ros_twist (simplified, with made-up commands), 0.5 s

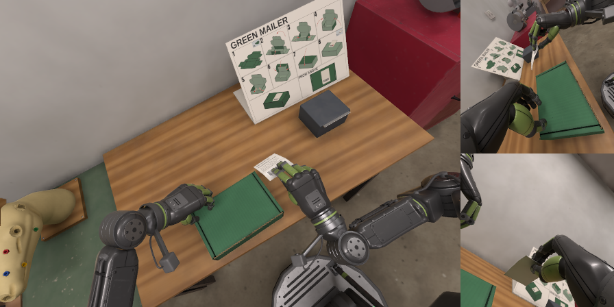R 453 -85 174, 88 -9 -47, 46 -5 88, 0, tips 15 41 124, 23 52 125, 6 53 125, -10 43 56, -22 42 51. L 505 135 142, 0 -5 -100, -17 98 -5, 30, tips 15 -24 124, 21 -69 125, 4 -69 125, -13 -70 122, -27 -72 109. Base. Camera 291 74 729, 46 -15 -88, -58 -80 -17

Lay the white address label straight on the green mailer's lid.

right_twist: {linear: {x: -0.013, y: 0.222, z: -0.002}, angular: {x: -0.01, y: 0.00, z: 0.03}}
right_gripper: {position: 0.000}
right_thumb: {thumb_x: 0.000, thumb_y: 0.000, thumb_z: 0.000}
right_index: {index_x: 0.000, index_y: 0.000, index_z: 0.000}
right_middle: {middle_x: 0.000, middle_y: 0.000, middle_z: 0.000}
right_ring: {ring_x: 0.000, ring_y: 0.000, ring_z: 0.000}
right_little: {little_x: 0.000, little_y: 0.000, little_z: 0.000}
left_twist: {linear: {x: 0.000, y: 0.003, z: 0.002}, angular: {x: 0.00, y: 0.00, z: 0.00}}
left_gripper: {position: 0.030}
left_thumb: {thumb_x: 0.000, thumb_y: 0.000, thumb_z: 0.000}
left_index: {index_x: 0.000, index_y: 0.000, index_z: 0.000}
left_middle: {middle_x: 0.000, middle_y: 0.000, middle_z: 0.000}
left_ring: {ring_x: 0.000, ring_y: 0.000, ring_z: 0.000}
left_little: {little_x: 0.000, little_y: 0.000, little_z: 0.000}
cmd_vel: {linear: {x: 0.000, y: 0.000}, angular: {z: 0.000}}
